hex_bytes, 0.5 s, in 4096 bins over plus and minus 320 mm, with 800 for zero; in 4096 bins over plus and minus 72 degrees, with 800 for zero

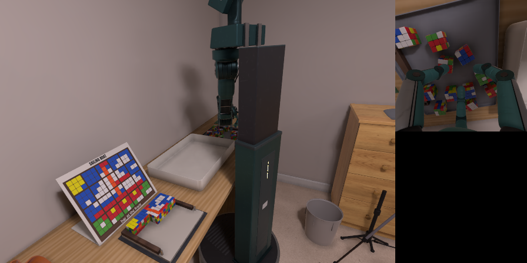R 224 554 1429, 1 100 -4, -93 0 -36, 55, tips 0 -36 153, 31 18 152, -31 18 153. Base. Camera 1443, -3 38 93, 100 7 0

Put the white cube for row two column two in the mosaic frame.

7B74CA86C7F07D7985A02800800800800800800800800800800800800
